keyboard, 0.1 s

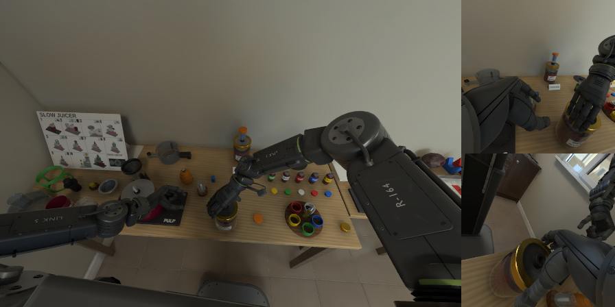R -15 610 262, -5 100 -2, -83 -5 -55, 81, tips 13 -21 98, 18 99 98, 4 100 100, -10 100 96, -24 97 79. L -166 536 258, 74 67 3, 4 0 -100, 20, tips 12 -16 105, 12 -62 106, 6 -36 62, -8 -34 56, -18 -33 50. Camera 748, 0 75 66, 100 0 0

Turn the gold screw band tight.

R> w1 q8
